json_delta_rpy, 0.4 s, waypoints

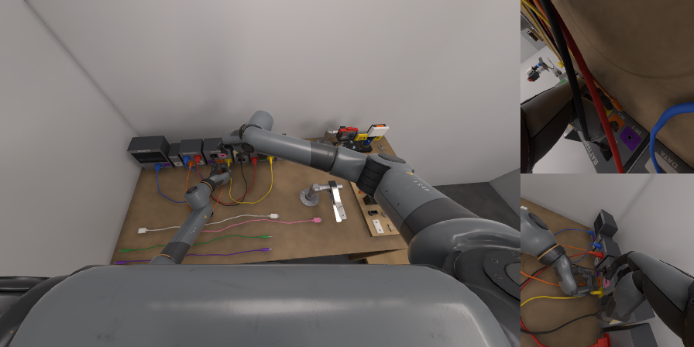R 564 113 981, 0 7 -100, 44 90 6, 19, tips 17 22 108, 26 70 110, 6 44 75, -13 40 67. L 592 190 854, 97 20 -16, -13 93 35, 15, tips 20 -27 123, 25 -68 125, 6 -49 120, -12 -33 68. Base. Head 0 58. Camera 119 -1 1548, 53 0 -85, 0 -100 0

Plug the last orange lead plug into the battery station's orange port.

{"right": {"position": {"x": -0.3, "y": 1.3, "z": 0.0}, "rotation": {"roll": -0.1, "pitch": 0.0, "yaw": 0.0}, "thumb": {"thumb_x": 0.4, "thumb_y": -0.6, "thumb_z": 0.0}, "index": {"index_x": -0.3, "index_y": 0.1, "index_z": -0.1}, "middle": {"middle_x": 0.0, "middle_y": 0.1, "middle_z": 0.0}, "ring": {"ring_x": -0.3, "ring_y": 0.6, "ring_z": -0.7}}, "left": {"position": {"x": -0.1, "y": 1.7, "z": 0.1}, "rotation": {"roll": 0.0, "pitch": -0.1, "yaw": 0.1}, "thumb": {"thumb_x": 0.1, "thumb_y": 0.0, "thumb_z": 0.0}, "index": {"index_x": 0.2, "index_y": -0.1, "index_z": 0.0}, "middle": {"middle_x": 0.0, "middle_y": 1.3, "middle_z": -1.3}, "ring": {"ring_x": -0.2, "ring_y": 0.0, "ring_z": 0.1}}, "base": {"forward": -0.1, "left": 0.0, "turn_left": 0.1}}
